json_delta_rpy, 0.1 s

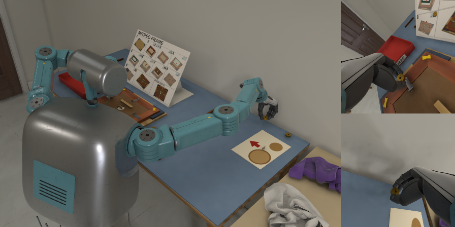R 717 -539 54, 0 0 -100, 68 -73 0, 18, tips 15 30 124, 24 63 126, 7 62 125. L 563 251 68, 0 -1 -100, -50 -87 0, 18, tips 15 -30 124, 24 -63 125, 6 -63 125. Base. Camera -614 -684 973, 73 35 -58, 44 -90 0

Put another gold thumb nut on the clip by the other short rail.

{"right": {"position": {"x": -6.6, "y": 12.4, "z": 3.5}, "rotation": {"roll": -0.1, "pitch": -0.1, "yaw": 5.0}, "grip": 0.03}, "left": {"grip": 0.02}}
